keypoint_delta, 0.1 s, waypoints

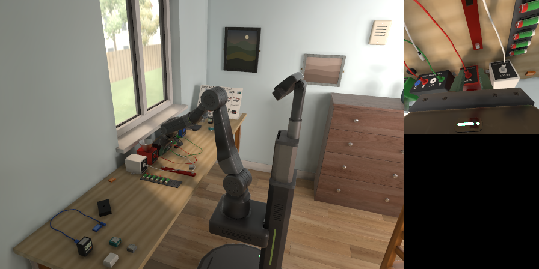R -238 763 1487, -36 90 23, -49 2 -87, 33. Base. Camera 870, 0 40 92, 100 -1 0

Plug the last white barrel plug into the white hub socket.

R534499536514498513501501511 B500500500
